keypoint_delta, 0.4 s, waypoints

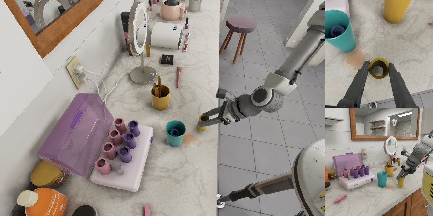R 165 555 373, -52 81 26, 45 0 89, 39. Camera 1484, 1 79 61, 100 -1 0

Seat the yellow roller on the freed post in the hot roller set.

R475403494510499501466499436
